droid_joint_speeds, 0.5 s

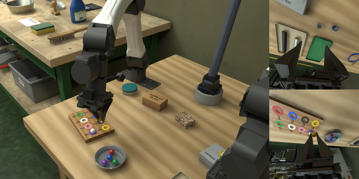R joints 21 17 98 50 90 3, 400 -166 63, 25 9 -96, -32 95 1, 15. L joints 0 26 75 80 89 1, 397 294 111, -2 -2 -100, -1 100 -2, 75. Camera 855 367 599, -64 -55 -53, -66 76 0

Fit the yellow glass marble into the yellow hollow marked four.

[0.03, 0.09, -0.01, 0.00, 0.00, 0.05, 0.83, 0.00, 0.00, 0.00, 0.00, 0.00, 0.00, 0.00]
